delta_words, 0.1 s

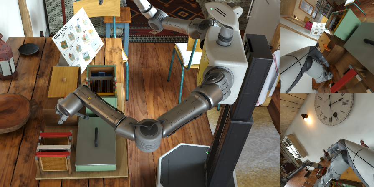R -87 808 1600, 8 37 -93, -97 -18 -15, 104, tips 9 -10 133, 25 112 135, 7 113 135, -11 113 131. L -301 1161 1098, -40 92 -1, 7 2 -100, 11, tips 15 -32 135, 17 -70 136, 7 -47 80, -11 -43 71. Base. Camera 1379, 4 67 75, 100 -6 0

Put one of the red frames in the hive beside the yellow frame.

R right 0t500500500 L left 21 down 18 near 32 tipaway 1 close 1t500500499i500501500m500501499r500500500 B500500500
